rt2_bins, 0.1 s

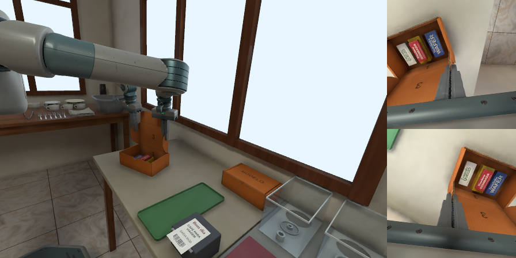R 668 -142 188, 12 6 -99, -45 89 0, 2. L 608 78 188, 13 1 -99, -9 100 0, 2. Base. Camera 72 -896 556, 70 64 -31, 69 -72 7

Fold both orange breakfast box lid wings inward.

0 126 129 127 130 125 115 255 127 126 127 128 124 141 255 128 128 128
